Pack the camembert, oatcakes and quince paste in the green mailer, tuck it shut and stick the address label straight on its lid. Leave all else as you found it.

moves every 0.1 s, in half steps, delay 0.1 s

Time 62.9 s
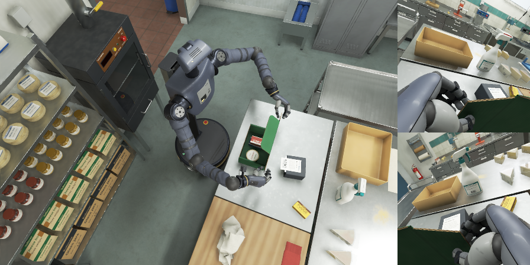C564 R559827349546550573585500447014t515533623i521562624m504561625r488562622l473564609e463845370 L593827431482550415402500521012t516465623i521438625m504437625r488438622l472436609e567822555

Ri500498501r500495500 Lt499500501l500505500
R500500500t500502501i500496500m500495500r500495500l500495500 Lt499502502i500502501m500503501r500506500l500505500
Rt500505500i500494500m500495500r500495500l500495500 Lt499499501i500504500m500504500r500506500l500505500
Rt500505500i500495500m500495500r500494500l500495500 Lt500497500i500505500m500505500r500506500l500505500
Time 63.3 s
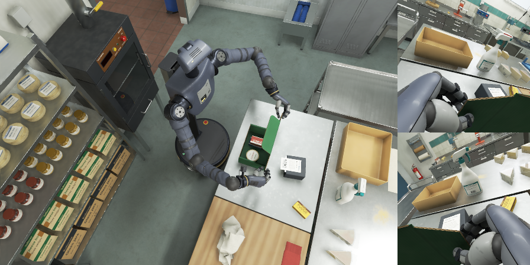C564 R559827349546550573585500447009t515534625i521559625m504556625r488556622l473558609e463845370 L593827431482550415402500521008t515465624i521442625m504441625r488445622l472442609e567821555

Rt500506500i500495500m500495500r500499500l500495500 Lt500495500i500505500m500505500l500505500
Rt500505500i500494500m500496500 Lt501500500i500505500m500505500r500500499
Rt500504498i500498499m500499499r500498499l500496500 Lm500505500
Rt501512495i499495497m501497497 Lt501491497i500503498m500501499r500503499l500502500
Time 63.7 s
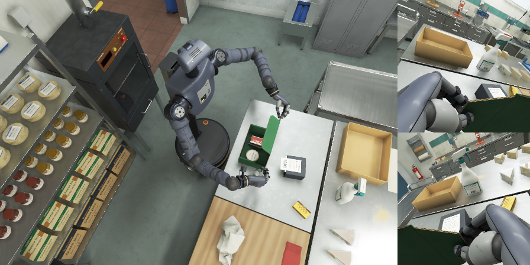C564 R559827349546550573585500447001t515537625i521553626m504553626r488555622l472552609e463845370 L593827431482550415402500521002t515464625i521448626m504447625r487446622l472447609e567821555

Rt502520491i499492495m501494496r500497499 Lt501482494i500507497m500502498r500503499
Rt503522491i499491496m501493497r500497499 Lt502479492i500508496m500502498
Rt503520492m500493497 Lt502480492i499509496m501504498r501504498
Rt502519492r501496498 Lt502480491i499511495m501505497
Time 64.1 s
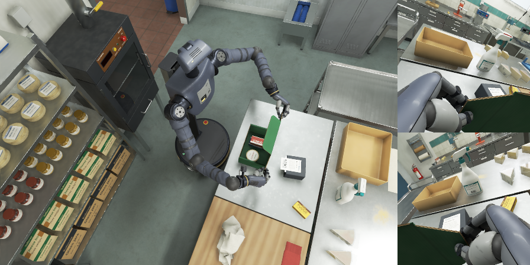C564 R559827349546550573585500447000t515540624i520553624m504553625r487554622l472551609e463845370 L593827431482550415402500521000t515461624i521448625m504447625r487447622l472448609e567821555

Lt502480492
hold
Rr500498499
R498500500500502500500 L496500500
R490500505500512500500 L488500503500490500500
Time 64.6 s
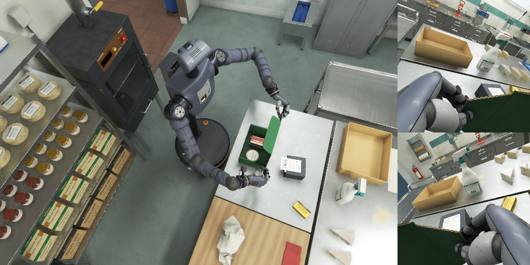C564 R559827349546550573585500447000t515540623i520553624m504553625r488553621l472551609e462845370 L593827431482550415402500521000t516460624i522448625m505447624r487447622l472449609e567822555

R481500511502522500500 L476500505498478500500
R471500518504530498500e464544534 L466500506496470500500
R469500522504534498500 L462500502496464500500
R471500528504538498500 L460500498496462500500e493552448
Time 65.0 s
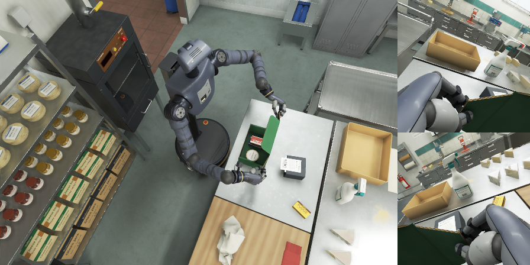C564 R554827351561548563572500430000t515540623i520552624m504553625r487554622l472551609e455853376 L588827432500549413400501501000t515461624i522448625m505447624r487447622l472449609e564830551

R476500533504538498500 L460500494496462500500e492554432
R480502537504538498500 L459500488494462500500e491556416
R484502539504536496500 L461500484494462500500e487554405
R488502541502536496500 L463500480496462500500e484548397
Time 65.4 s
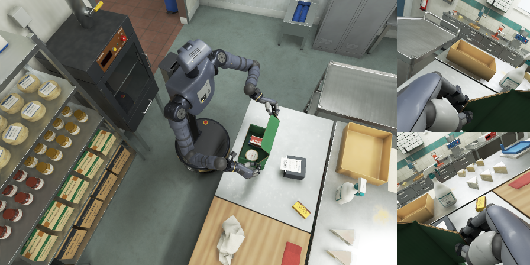C564 R550827357578546543549500413000t515540623i520553625m504553625r488553621l472551609e450862387 L581827432525546415404501472000t516460624i522448625m505447624r488448621l472449609e562841535

R492502540502536498500e501528562 L465502476496462498500e482540391
R496502542502536498500e494520544 L467502474496462498500i498513494m500503499
R500502542502536496500e492514530 L470500470496462498500e464534390
R504502542502536496500e499510526 L472500467498464498500e444540391
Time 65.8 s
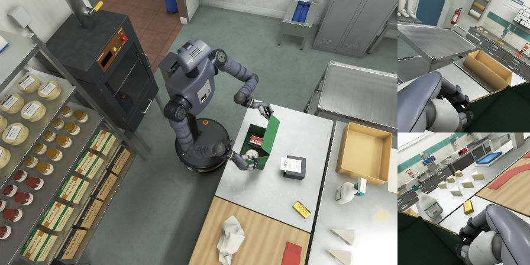C564 R549827364588544520522499403000t516540624i520554625m504552624r488551620l472551609e449866398 L575827427549543424416500446000t516460624i522447625m505448624r488450620l472449609e557848513

R508502542502536496500e511508523 L474500465498464498500e426542396
R510502538502532496500e517504519 L480500467498468498500e417540410
R510502532502524498500e519502515 L485502473498474498500e422530430
R507500520500514500500e514500507 L489500483500484498500e452516461
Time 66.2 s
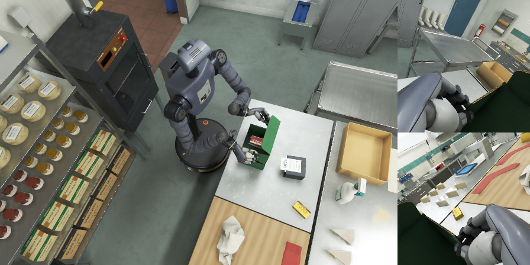C564 R550827370591541498498500400000t516539624i520554625m504552624r488551620l472551609e451868402 L572827422566541437431500428000t516461624i522447625m504448624r488451620l472449609e541856494

R507500510500504500500t500519492 Lm500501500
hold
R504500506
L498500496
R502500504500494500500t499515494i500492497m501496498 L498500496500506500500t500485494i498511496
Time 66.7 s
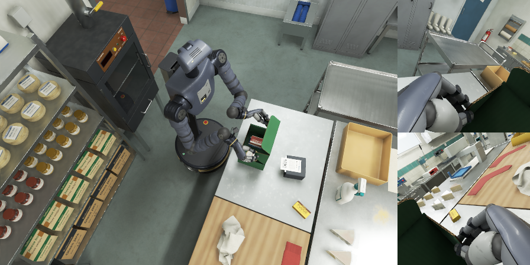C564 R550827370591541495495500400000t516539624i520554625m504552624r488551620l472551609e452867402 L571827422568541439434500425000t517461624i522446625m504448624r488451620l472449609e538857492

R500498502500484502500t500505498i500497499m500498499 L498498500502518502500t500495499i499504499m500501500e493512518
R496496496500470504500t500499500i500501500m500501500r500501500l500501500 L500496506504530502500t500501500i500499500m500499500r500499500l500499500e488520539
R491494490498452508500t500498500i500502500m500502500r500503500l500503500 L503494512506548504500t500502500i501498500m500498500r500497500l500497500
R489492487497438510500t500501500i500500499m500501500r500501500l500501500 L503492516508562506500t500499499i501501499m500500499r500499500l500499500
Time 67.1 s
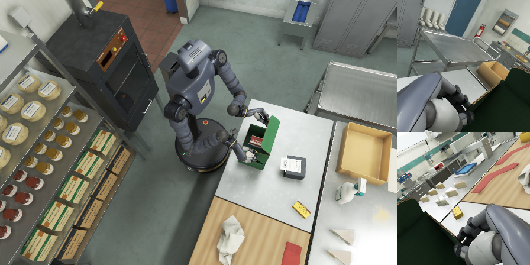C564 R549827370590543509510500400003t516537624i520556625m504553625r488552620l473551609e446865393 L571827422558543431423500436002t517463625i521444626m504447624r488451620l472448609e538860500

R489490483497434510500t500499500i500500499m500501500r500502500l500502500 L505490520510568503500t500499499i500501499m500499499r500499500l500499500e544494602
R491488478497432510500t500497499i500501499m500503499r500504500l500504500 L509490522512568503500t500502499i500499499m500496500r500496500l500496500e554480607
R494488468495432512500t499489499i500509499m500513500r500510500l500517500 L517488527512568503500t499511499i500490498m500487501r500485501l500488500e556464615
R496484456495432510500t499495499i500503499m500506500r500506501l500510500 L524486533512568501500t498504500i500497499m500495502r500491501l500492500e555448623
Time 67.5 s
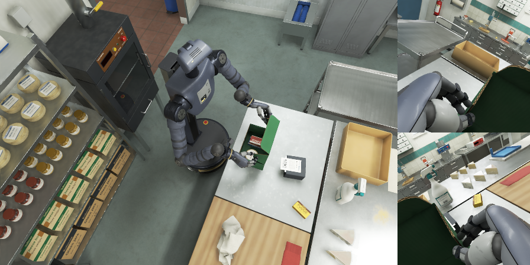C564 R547826367572551547555499417010t516533624i520561625m504556624r488555620l472555609e435850370 L572825426517551416402501480009t517466624i521439626m504444624r488447620l473445609e548856523

R493482440494438506500t499490500i501511500m500511501r500511501l500510500e515432435 L537484546510564501500t498510500i499490499m500490501r500489501l498487500
R496482428496446504500t499497500m500505500l500506500 L549484555508556502500t499503500m500495500r500493501l500492500
R518484429500450500500t499490501i501511501m500512501r500514500l500512500 L562486543502550502500t500510500i500489500m500487500r500486500l500488500
R543488438504452498500t500498500i500501500m500504500r500505500l500506500 L575490518494548504500t500501500i500500501m500497500r500496500l501496500
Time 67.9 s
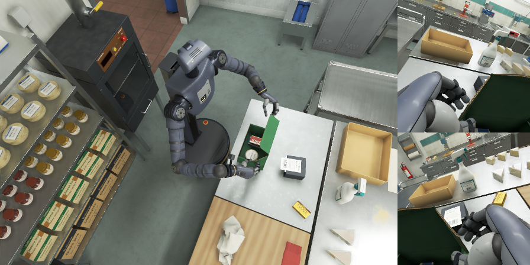C564 R545822354543556571585500448030t515525624i521572625m504568625r488567621l472569609e443837358 L579822436480557420403501525028t515475624i521429625m504433625r488433622l472431609e557842548

R560498465508458498500t500493500i500504500m500508500r500508500l500509500 L573494486490542507500t500508500i500495500m500492500r500491500l500491500
R568502494510462497500r500505500 L558500459490538507500i500497500
R553504525506470498500 L521502445492530504500
R531502546502478498500 L487502447496522500500
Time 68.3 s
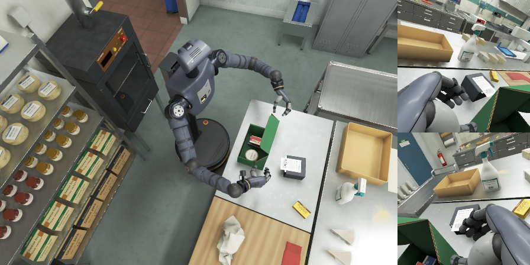C564 R556821349520550584597500477044t515518624i521576625m504577625r488577621l472579610e465827358 L591821432454551427415500553043t515482624i521424625m504424625r488423622l472421609e563837542

R511500553500484500500 L469500454500518498500
R505498552500486500500 L468498458500516500500
R507500548500486500500 L470500460500514500500
R506502546500486498500 L472502463500512498500
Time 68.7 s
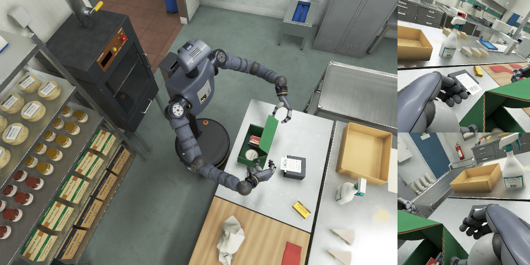C564 R559821360509550586599500490046t514517624i521577625m504577625r488578621l472579610e469829360 L585821422445550433423500564045t514484624i521423625m504423625r488422622l472420609e565838533

R492504536495492490500t501500501 L469506482495508490500
R475508525493496480500 L464508500493504480500
R465510518491500476500 L462510510491500476500t501498500
R465512516491500474500t502501500 L465512512489500475500
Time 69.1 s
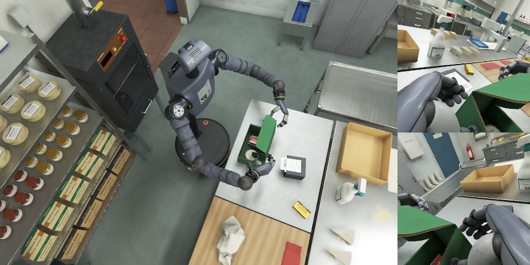C564 R557822367509553584599490496046t514516625i521577625m504577625r488578621l472579610e464835362 L579822419446553435427510568046t514484624i521423625m504423625r488422622l472420609e563840534

R467516514491500474500 L467516514489500475500
R469518514488500473500 L467520514489500475500t502499501
R467522514488500471500 L465524514488500471500
R465528514488500469500 L463528514486500469500
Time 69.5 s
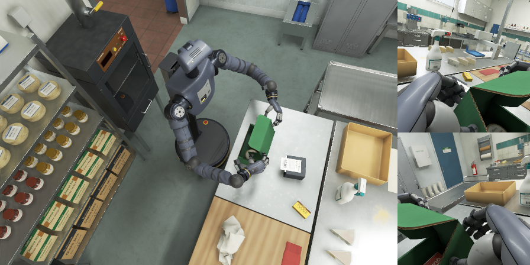C564 R550826370520557580595470497046t515517625i521578625m504577625r488578621l472579610e455844366 L572826422457557430431530566045t515483624i521422625m504423625r488422622l472420609e557845542

R465534516488500467500 L463532514486500467500t501500500
R465536516486500467500 L465536512486500467500
R471536514486500469500i500499500 L470536510486500469500
R477532511491500474500 L476532509489500475500t501500500i500502501
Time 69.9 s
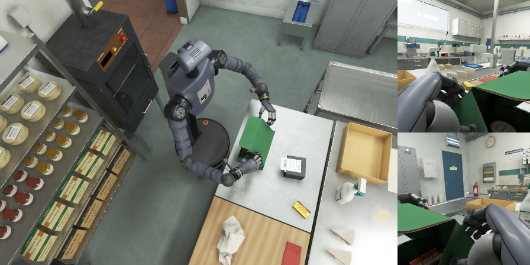C564 R543833373534558574585448502046t515517624i521578625m504578625r488578621l472579610e445853374 L565833425472558424441552562045t515483625i521422625m504423625r488422622l472420609e548850549

R486522507495500484500i499498500 L484520505493500484500
R496508502498500494500t501500500m500499500 L494508500
Li500502500m499500501
Rt501501500i500498500
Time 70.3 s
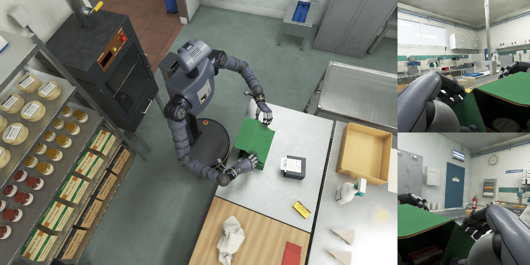C564 R541836374540557571579439504047t515516624i521577625m504577625r488578621l472579610e443856377 L563836426477557421447561559046t514484625i521423626m504423625r488422622l472420609e545851552

Rt501500500i500500501m500501500r500502500l500502500 Li500501499
R495494490 Lt502499499m500500499
R489482481t501498500i500502500m500503500r500503500l500503500
R485462477496500506500t501495500i500504500m500505501r500504500l500504500
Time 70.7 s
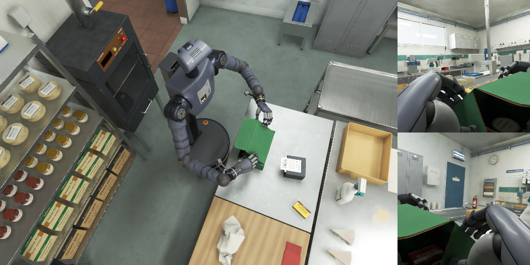C564 R540835372540557571580440504048t515515624i521578626m504578625r488579621l472581610e443855375 L563836426477557421447561559046t515484624i521423625m503422625r488422622l472420609e545850552

R481444481489504515500t500498500i500502499m500501500r500501500l500501500
R484426501480510529500t499493500i500507500m500506500r500506500l500506500
R489416525472514542500t499498500i500502500m500502500r500502500l501502500 Lt501497500i500502500r500505500l500505500
R499428556467516552500t499493500i500508500m500507500r500507500l501506499 Lt501491500i500505500m500502500
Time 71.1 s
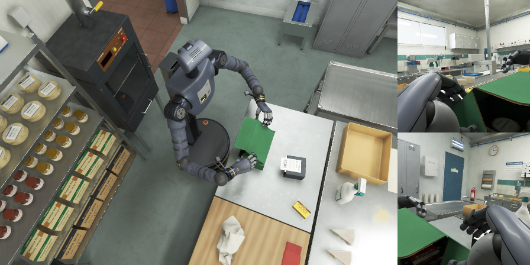C564 R536823371533571563588454506058t515510625i521583626m504583625r488584621l472587610e441843363 L563836426477557421447561559046t515484624i521423625m504422625r488422622l472421609e545850552

R511452584463518556500t500498500i500503500m500502500r500502500l501501500 Lt501485498i500508499m501504499
R519474599463520554500t500495500i500505500m500505500r500505500l499506498 Lt501489499i500506499m500503500
R526492605467520548500 Lt501492499i499507499m500504500l500503500
R530508605476514535500 Lt501498500l500504500
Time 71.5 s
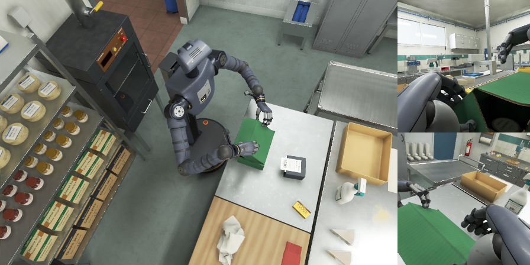C564 R538815387506593537600493500067t515506625i521588626m504588625r488588621l472590609e457825354 L563836425477557421447561559035t515475623i522425625m504424625r488427622l472425609e545851552

R533518600483510523500l500501500 Lt501500500i499504500
R524530573490506509500 Lt500502501i500503500m500501500
R510540540496502494500 Lt500503501i500502500
R499546514499500486500 L500500500
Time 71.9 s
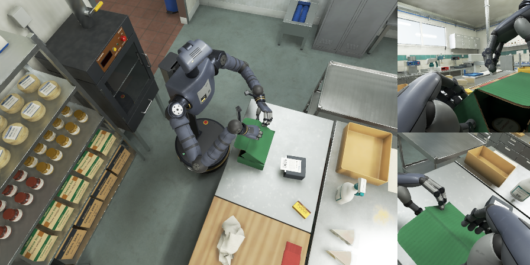C564 R544820405496596526600506493070t515504625i521589626m504589625r488590621l472592608e470824358 L563836426477557421447561559035t515476624i521426625m504425625r488427622l472429609e545851552

R494542502499500486500 L502498504t501502500
R494528500499500490500 L515490517t501502500i500501500
R498516500500500494500 L532482530502498502500t501500500i500502500m500502500l500502500
L561488521513500511500t500503500i500498500m500499500r500498500l500494500
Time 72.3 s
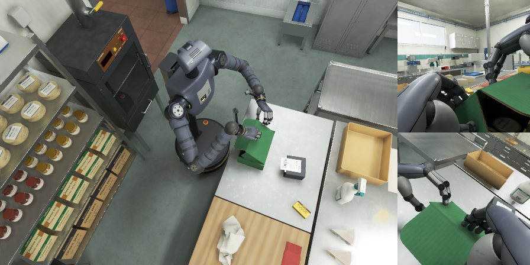C564 R543827406504597526600498493071t515504625i521589626m504590625r488590621l472592608e464830358 L565835428477558421447560560037t515478624i521427625m504426625r488427622l472429609e548846556

Ri500502500r500499500l500499500 L590500497527502525500t500504500m500498500r500497500l500493500
Rt500507500i500498500m500498500r500495500l500495501 L607512470536502534500t500505500i500496500m500497500r500496500l500492500
Rt500508500 L606522452540504538500t500501500i500499500m501500500r500499500l500498500
L580534432536504534500i500501500m500501500
